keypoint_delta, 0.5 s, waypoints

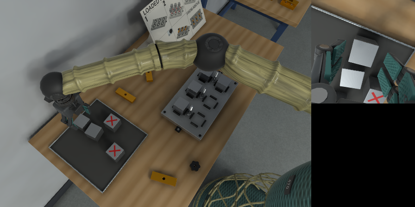R -291 784 351, 0 100 0, 51 0 86, 70. Base. Camera 855, 2 88 47, 100 -2 0

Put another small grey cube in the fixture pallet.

R501548500501500500499500501 B500500500
